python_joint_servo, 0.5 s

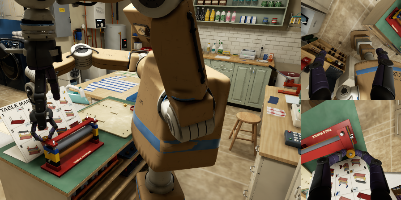R joints 99 10 -118 57 -72 22 112, 493 -211 179, -1 0 -100, 89 46 -1, 19, tips 0 -18 145, 0 17 146. L joints 165 10 -142 90 -70 72 -123, 340 233 520, 0 0 -100, 0 -100 0, 126, tips 0 75 146, 0 -74 147. Torso joints 683. Base. Camera 219 705 725, -20 -90 -38, -98 20 4
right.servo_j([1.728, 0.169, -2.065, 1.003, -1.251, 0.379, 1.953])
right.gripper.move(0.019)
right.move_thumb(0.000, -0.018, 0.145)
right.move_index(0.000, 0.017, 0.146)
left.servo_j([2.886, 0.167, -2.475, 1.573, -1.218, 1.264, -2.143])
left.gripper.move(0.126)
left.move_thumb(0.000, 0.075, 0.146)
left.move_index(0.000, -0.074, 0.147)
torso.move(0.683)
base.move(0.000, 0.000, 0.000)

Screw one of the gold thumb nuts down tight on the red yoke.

right.servo_j([1.849, 0.239, -2.096, 1.172, -1.250, 0.423, 1.944])
right.gripper.move(0.033)
right.move_thumb(0.000, -0.026, 0.145)
right.move_index(0.000, 0.027, 0.146)
left.servo_j([2.885, 0.175, -2.464, 1.584, -1.218, 1.255, -2.132])
torso.move(0.685)
